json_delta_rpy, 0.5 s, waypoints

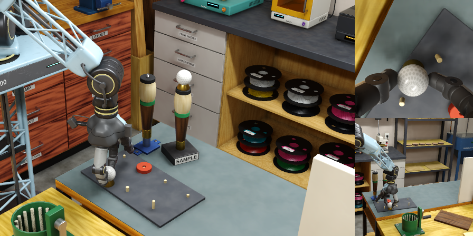R 647 -66 931, -1 0 -100, -46 89 0, 37, tips 0 -32 176, 30 113 166, 0 28 178, -30 114 166. Base. Camera 1508 -875 1760, -54 69 -49, 77 63 4

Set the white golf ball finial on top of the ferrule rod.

{"arm": {"position": {"x": -1.4, "y": 6.9, "z": 67.6}, "rotation": {"roll": 0.0, "pitch": 0.0, "yaw": 5.9}, "grip": 0.15, "thumb": {"thumb_x": 0.0, "thumb_y": 13.6, "thumb_z": -3.8}, "index": {"index_x": 0.0, "index_y": -6.4, "index_z": 4.2}, "middle": {"middle_x": 0.0, "middle_y": -20.5, "middle_z": -6.7}, "ring": {"ring_x": 0.0, "ring_y": -4.9, "ring_z": 3.4}}, "base": {"forward": -0.3, "left": 0.0, "turn_left": 0.0}}
